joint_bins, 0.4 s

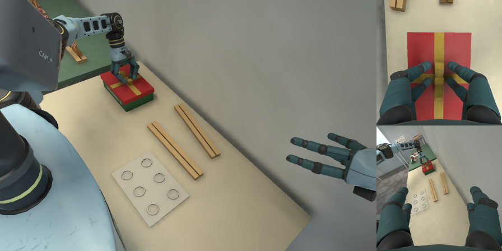R joints 52 49 -19 90 -66 88 -118, 521 -196 355, 14 88 -46, 91 -29 -30, 112, tips 19 -66 131, 19 66 131, -19 66 131, -19 -66 131. L joints 93 60 -121 40 -49 83 150, 485 532 97, -2 -34 -94, -100 4 0, 29, tips 19 23 131, 19 -22 131, -19 -23 131, -19 23 131. Torso joints 699. Base. Camera 102 -222 743, 48 46 -75, 75 -66 7

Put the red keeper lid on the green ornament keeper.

128 128 128 128 128 128 128 255 128 128 128 128 128 128 128 128 128 128 128 128 172 146 129 159 104 152 153 105 128 132 128 128 124 128 128 124 128 128 132 128 128 128 128 128
